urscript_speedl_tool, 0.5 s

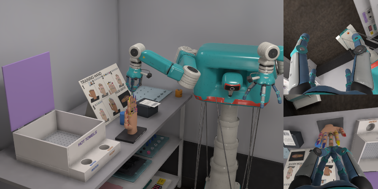R -46 650 1761, -11 99 6, -97 -9 -23, 0, tips 0 -7 123, 8 0 123, 0 7 123, -8 0 122. L 522 574 1433, 0 100 0, -96 0 29, 126, tips 0 73 123, 73 0 123, 0 -73 123, -73 0 123. Base. Camera 921, 0 36 93, 100 0 0

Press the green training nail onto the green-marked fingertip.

speedl(in_tool([-0.002, 0.002, 0.018, 0.00, 0.00, 0.02]), a=5) # right
rq_move(254) # right
set_thumb([0.000, 0.000, 0.000]) # right
set_index([0.000, 0.000, 0.000]) # right
set_middle([0.000, 0.000, 0.000]) # right
set_ring([0.000, 0.000, 0.000]) # right
speedl(in_tool([0.000, 0.000, 0.000, 0.00, 0.00, 0.00]), a=5) # left
rq_move(0) # left
set_thumb([0.000, 0.000, 0.000]) # left
set_index([0.000, 0.000, 0.000]) # left
set_middle([0.000, 0.000, 0.000]) # left
set_ring([0.000, 0.000, 0.000]) # left
set_base([0.000, 0.000, 0.000])
